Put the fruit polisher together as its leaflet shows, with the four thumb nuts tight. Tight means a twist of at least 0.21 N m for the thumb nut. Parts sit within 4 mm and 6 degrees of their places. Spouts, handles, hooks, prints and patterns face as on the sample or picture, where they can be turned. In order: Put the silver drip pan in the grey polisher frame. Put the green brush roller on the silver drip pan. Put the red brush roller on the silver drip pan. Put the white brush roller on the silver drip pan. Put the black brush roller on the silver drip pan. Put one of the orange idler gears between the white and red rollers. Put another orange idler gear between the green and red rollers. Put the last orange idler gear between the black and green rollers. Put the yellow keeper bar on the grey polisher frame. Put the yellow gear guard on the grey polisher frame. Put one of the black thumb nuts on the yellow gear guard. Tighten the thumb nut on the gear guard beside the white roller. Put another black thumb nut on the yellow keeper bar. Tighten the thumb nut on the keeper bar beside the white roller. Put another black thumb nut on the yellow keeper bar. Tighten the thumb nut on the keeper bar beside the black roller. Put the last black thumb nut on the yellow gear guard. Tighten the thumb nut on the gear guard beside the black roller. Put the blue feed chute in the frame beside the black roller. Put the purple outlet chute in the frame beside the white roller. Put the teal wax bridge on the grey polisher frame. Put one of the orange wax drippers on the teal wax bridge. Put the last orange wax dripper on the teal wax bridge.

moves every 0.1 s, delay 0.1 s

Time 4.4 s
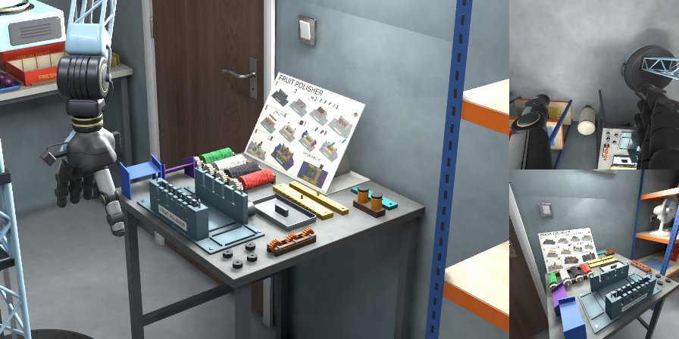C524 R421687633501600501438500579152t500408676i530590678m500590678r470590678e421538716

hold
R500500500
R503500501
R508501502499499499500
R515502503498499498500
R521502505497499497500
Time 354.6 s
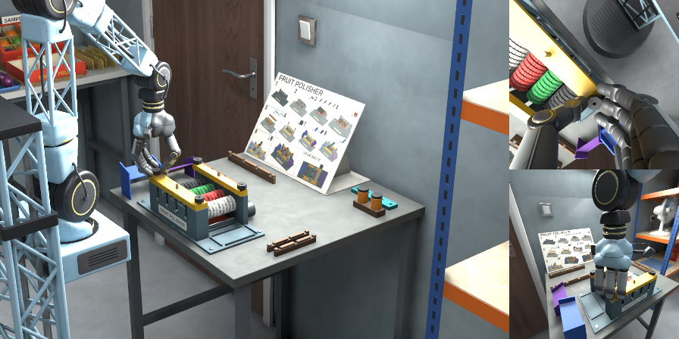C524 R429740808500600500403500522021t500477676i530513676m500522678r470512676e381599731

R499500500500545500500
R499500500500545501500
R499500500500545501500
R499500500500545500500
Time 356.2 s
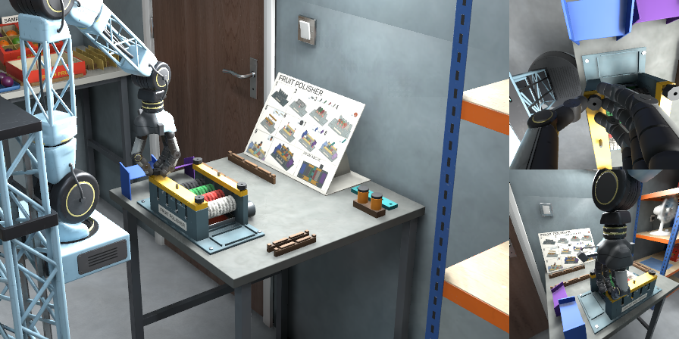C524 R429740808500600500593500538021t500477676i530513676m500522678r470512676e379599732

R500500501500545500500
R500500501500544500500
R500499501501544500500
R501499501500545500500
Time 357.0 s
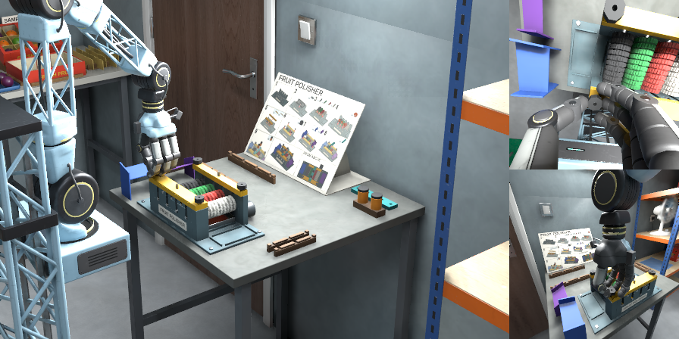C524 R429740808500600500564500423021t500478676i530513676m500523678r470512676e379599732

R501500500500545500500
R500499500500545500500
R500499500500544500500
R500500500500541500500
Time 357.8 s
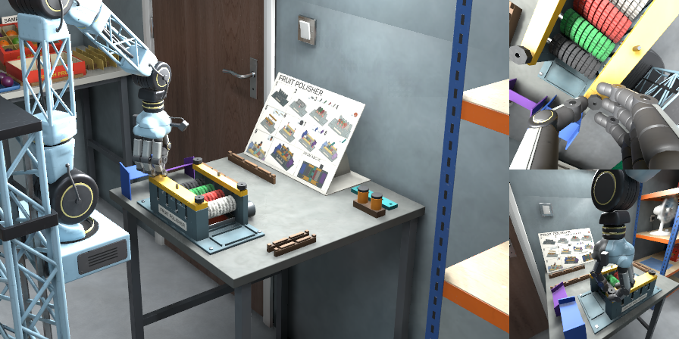C524 R429740808500600500463500407021t500478676i530513676m500523678r470512676e378599733

R500499499500499500500m500489497
R499499498500497500500t500504499m500495499
R499498498500491500500t500499500m500501500
R500498499500483500500i500501500r500501500
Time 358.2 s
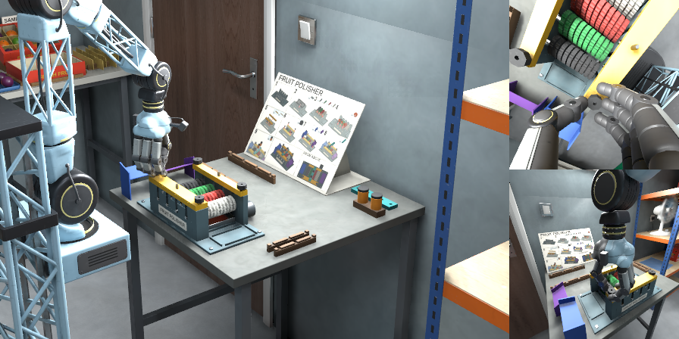C524 R429740808500600500463500407022t500478676i530513676m500523678r470512676e378599733

R500498499500471500500
R500499499500461500500t500500499i500502500m500502500r500502500
R500499499500456500500t500499499i500503500m500503500r500503500
R500500500500455500500t500495500i500508501m500506500r500508501
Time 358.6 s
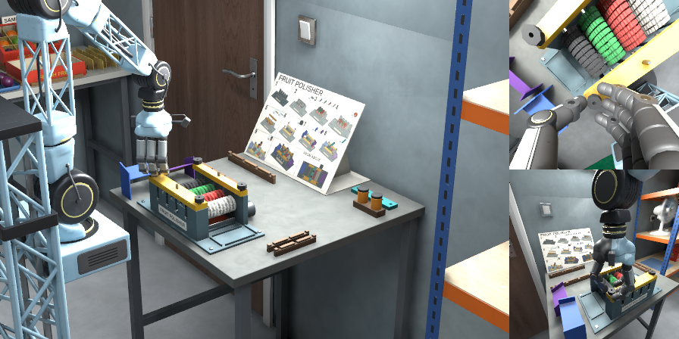C524 R429739808500600500499500400025t500475677i530514676m500524678r470513676e378599732

R500500500500455500500t500495499i500510501r500511501
R500500500500455500500i500509502m500502500r500510502
R501500500500455500500t500499500i500506501m500499500r500507501
R501500500500455500500m500498500
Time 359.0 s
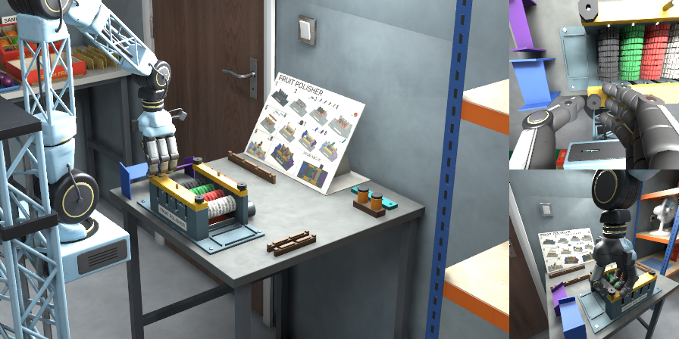C524 R429739808500600500558500419035t500471676i530523677m500529678r470523677e378599732

R500500500500455500500i500502500m500498500
R500500500500456500500
R500500501500456500500
R500500501500455500500
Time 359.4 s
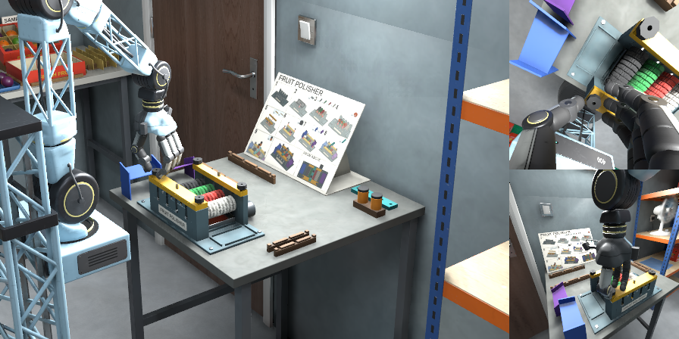C524 R429739808500600500595500469033t500471676i530526678m500527678r470526678e379599732

R500500500500455500500
R500500500500455500500
R500500500500456500500
R500500500500456500500
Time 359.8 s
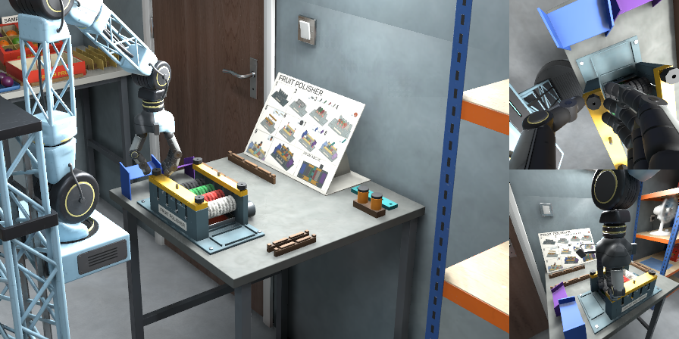C524 R429739808501600500595499531033t500471676i530526678m500527678r470526678e379599732

R500499500500455500500
R500499501500455500500
R500500501500455500500
R500500500500456500500
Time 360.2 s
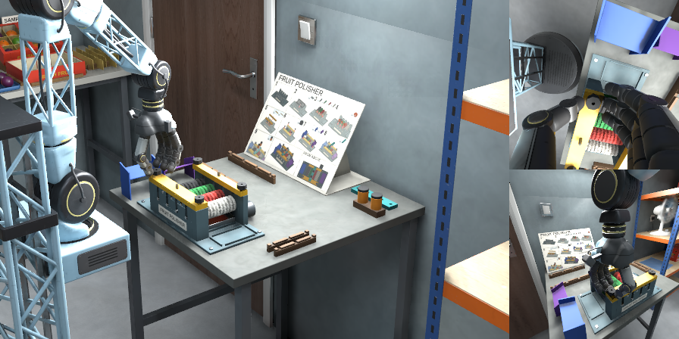C524 R429739808501600500558499581033t500471676i530526678m500527678r470526678e379599731

R499500499500456500500
R499500500500455500500
R500500500500455500500
R500500500500455500500
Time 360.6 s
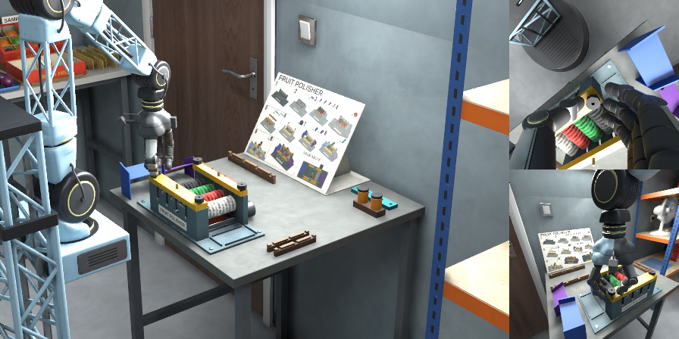C524 R429739808500600501499499600033t500471676i530526678m500527678r470526678e380599731

R499500500500455500500
R500500500500456500500
R500500500500456500500
R500500499500455500500
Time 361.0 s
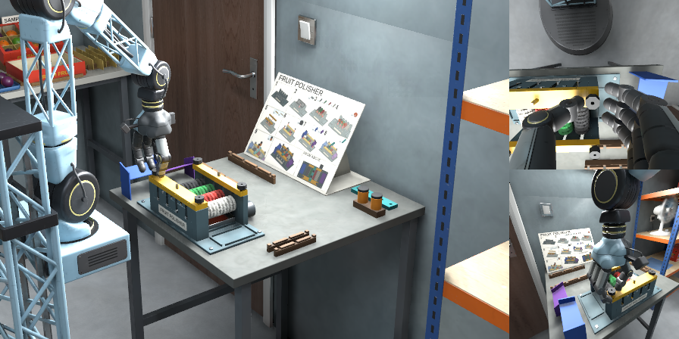C524 R429739808500600501440500580033t500471676i530526678m500527678r470526678e380599731

R500500499500455500500
R500500499500456500500
R500500500500456500500
R499500500500455499500
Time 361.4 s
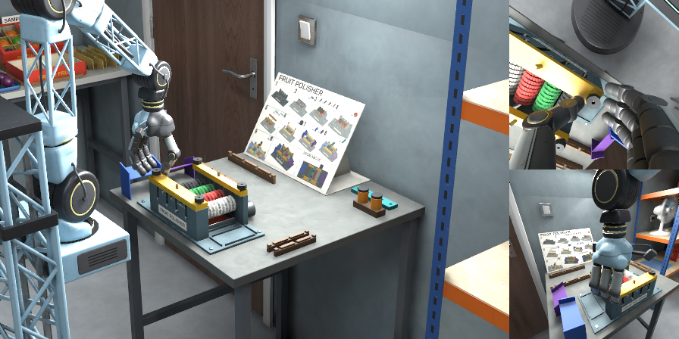C524 R429739808500600501404500530033t500471676i530526678m500527678r470526678e380599731

R500500499500455499500
R500500499500455500500
R500500499500455500500
R501500500500460500500
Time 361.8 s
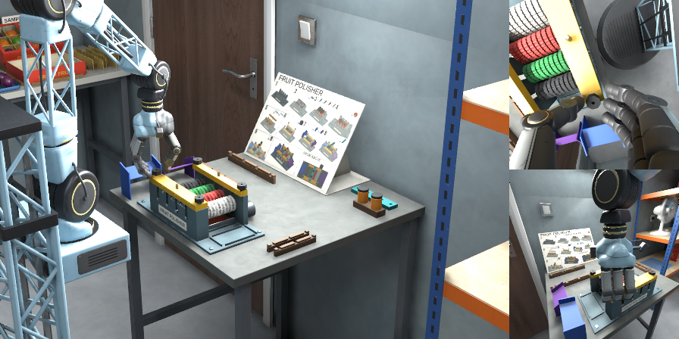C524 R428739808500600501406500467033t500471676i530526678m500527678r470526678e380599730

R500501500500470500500
R500502500500481500500
hold
hold
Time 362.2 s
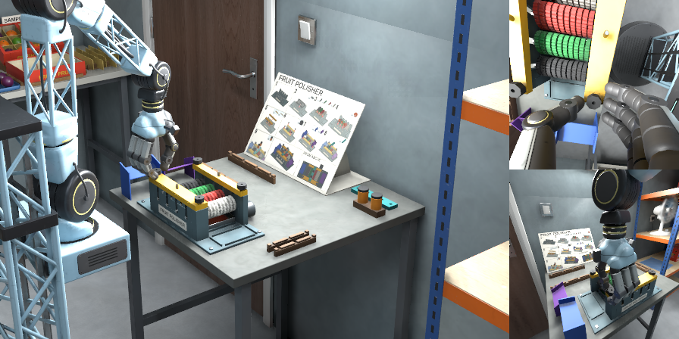C524 R429740808500600500429500429033t500471676i530526678m500527678r470526678e381599730

hold
R501500501t500502500m500499500
R502500501500501500500t500505500i500496501m500495500r500496501
R502500501500503500500t500508500i500493501m500492500r500493501
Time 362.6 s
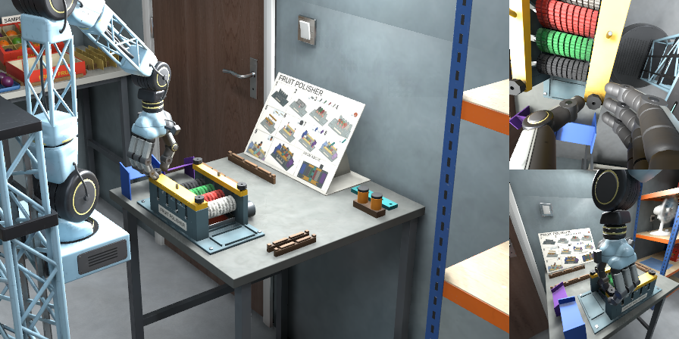C524 R429740808500600500430500428031t500472676i530526678m500526678r470526678e381599730

R501500500500505500500t500511500i500490500m500489500r500490500
R500500500500509500500t500506500i500494500m500500499r500494500
R500500500500514500500t500500499i500494499m500501499r500494499
R500500500500522500500t500505497i500499499m500494498r500499499
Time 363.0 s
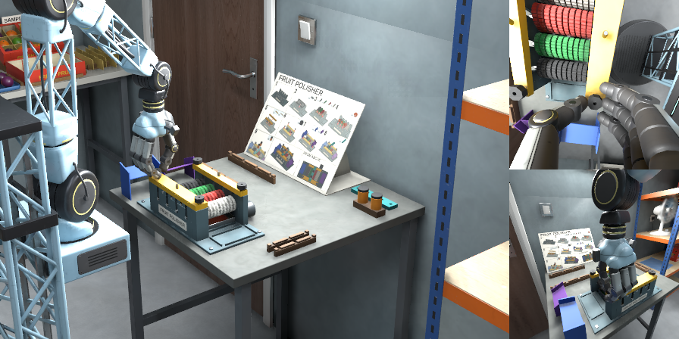C524 R429740808500600500424500435023t500477677i530518678m500524679r470518678e381599731

R500500499500530500500t500509496i500497498m500491498r500498498
R500500499500538500500t500513495i500497498m500490497r500497498
R500500500500542500500
R500500500500544500500
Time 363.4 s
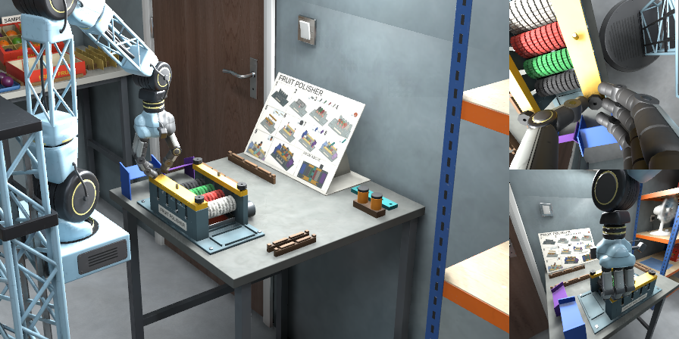C524 R429740808500600500403500475021t500479676i530514676m500523678r470514676e381599731

R499500500500545500500t500511496
R499499500500545500500m500490497
R499499500500545500500
R499500500500545500500
